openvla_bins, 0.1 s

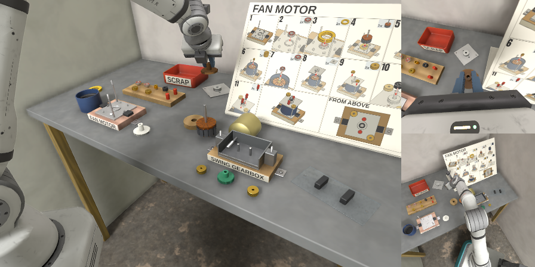R 26 -227 838, 22 24 95, 97 6 -24, 15. Base. Camera 461, -8 -82 -56

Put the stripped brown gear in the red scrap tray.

123 118 143 129 124 125 19 128 128 128
